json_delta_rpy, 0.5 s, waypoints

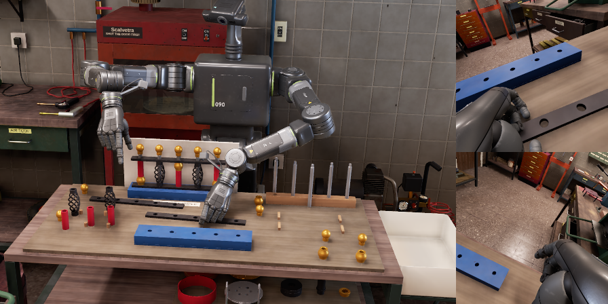R 602 -278 1135, 0 26 -97, 100 0 0, 72, tips 15 -12 123, 15 105 124, 6 43 75, -10 40 66, -22 39 60. L 532 -59 889, 0 -41 -91, -100 6 -3, 21, tips 17 -22 105, 17 -72 107, 6 -43 74, -10 -40 66, -21 -39 59. Base. Camera 2189 118 1755, -93 -6 -35, -7 100 3

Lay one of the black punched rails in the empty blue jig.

{"right": {"position": {"x": 0.5, "y": -0.9, "z": -0.2}, "rotation": {"roll": 0.0, "pitch": 0.1, "yaw": 0.0}, "thumb": {"thumb_x": -0.2, "thumb_y": 0.3, "thumb_z": 0.1}, "index": {"index_x": 0.4, "index_y": 0.2, "index_z": 0.5}, "middle": {"middle_x": 0.0, "middle_y": 0.0, "middle_z": -0.1}, "ring": {"ring_x": -0.1, "ring_y": 0.1, "ring_z": -0.2}, "little": {"little_x": 0.2, "little_y": 0.0, "little_z": -0.2}}, "left": {"position": {"x": 0.3, "y": -0.5, "z": 2.6}, "rotation": {"roll": 0.1, "pitch": -0.1, "yaw": -0.5}, "grip": 0.14, "thumb": {"thumb_x": 0.0, "thumb_y": -3.5, "thumb_z": 1.0}, "index": {"index_x": 0.2, "index_y": 6.8, "index_z": 0.1}, "middle": {"middle_x": 0.2, "middle_y": 0.1, "middle_z": -0.5}, "ring": {"ring_x": -0.1, "ring_y": -0.1, "ring_z": -0.7}, "little": {"little_x": -0.4, "little_y": 0.0, "little_z": 0.1}}, "base": {"forward": -0.4, "left": 0.4, "turn_left": 0.0}}
